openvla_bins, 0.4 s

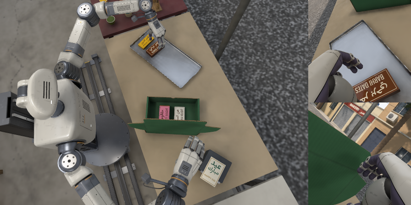R 131 175 722, 30 -20 93, 36 -88 -31, 64, tips 15 7 124, 21 86 126, 4 87 125, -12 87 122, -27 89 109. L 8 -364 1131, -5 41 91, -69 -67 26, 69, tips 15 -5 125, 24 -89 126, 7 -88 126, -10 -40 66, -21 -39 60. Base. Camera 1029, -4 -32 -95

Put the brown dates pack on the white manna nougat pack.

128 128 128 128 128 128 171 128 128 128 128 128 128 128 128 128 128 128 128 128 128 128 130 139 159 128 128 128 182 128 128 128 128 128 128 128 128 128 128 128 128 128 128 128 128 128 128
